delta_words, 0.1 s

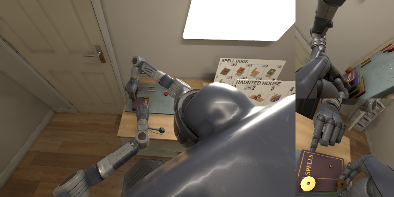R -90 555 453, 0 100 0, -42 0 -91, 10, tips 15 35 124, 24 61 125, 6 59 124, -11 43 56, -21 42 51. L -15 575 365, -2 73 68, 2 68 -73, 0, tips 21 -44 80, 18 -47 124, 6 -43 74, -10 -40 66, -22 -39 60. Base. Head -41 52. Camera 627, 0 79 62, 100 0 0

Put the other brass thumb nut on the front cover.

R right 2 cw 8 open 2t501498500i499499500m500501500r500500500l500500500 L right 0 open 1t500500500i500499500m500500500r500500500l500500501 B500500500 E500500
